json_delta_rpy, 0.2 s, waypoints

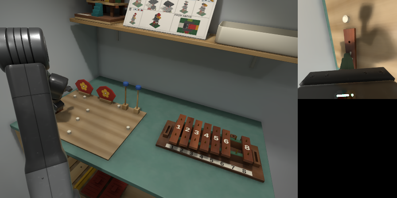R 422 474 35, 1 52 -85, 0 -85 -52, 0. Base. Camera -81 -255 606, 80 30 -51, 40 -91 9

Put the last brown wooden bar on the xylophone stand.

{"arm": {"position": {"x": -0.8, "y": -8.9, "z": -2.5}, "rotation": {"roll": -0.8, "pitch": 0.2, "yaw": 0.1}}, "base": {"forward": 0.0, "left": -0.1, "turn_left": 0.0}}
